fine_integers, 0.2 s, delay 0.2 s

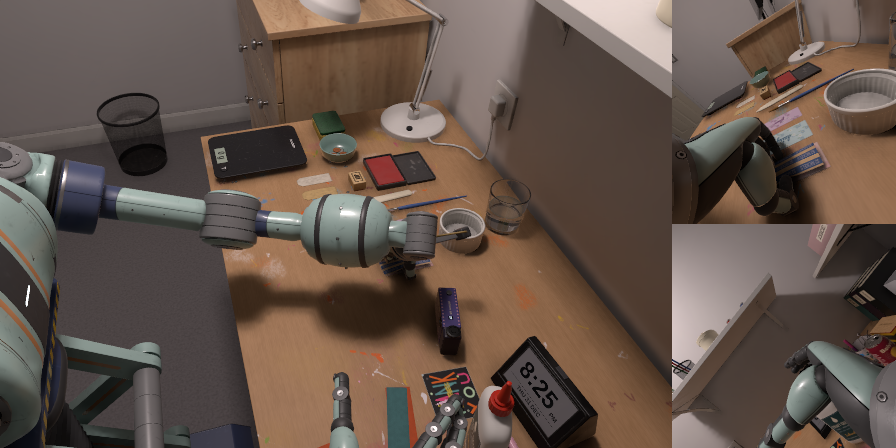R 495 -247 297, 56 83 1, 83 -55 10, 96, tips 15 -12 123, 21 106 124, 4 106 125, -13 107 122. L 684 168 -4, 10 2 -99, 10 -99 -1, 15, tips 17 -25 106, 17 -66 108, 6 -43 73, -10 -41 65. Camera 358 -503 807, 20 70 -69, 96 -28 0
49481,-24699,29743,-16025,-9619,-16989,9600,1493,-1201,12307,2112,10563,12425,394,10631,12533,-1256,10666,12163,68426,16821,-362,-31228,-1612,-1609,1452,1689,-2501,10626,1737,-6560,10789,629,-4345,7294,-1009,-4054,6514

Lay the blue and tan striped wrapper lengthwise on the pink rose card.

49497,-24700,29733,-16012,-9614,-16999,9600,1492,-1200,12307,2113,10562,12425,393,10631,12533,-1256,10666,12164,68476,16847,-81,-31232,-1544,-1599,1442,1680,-2426,10659,1724,-6489,10768,627,-4362,7237,-1007,-4054,6435
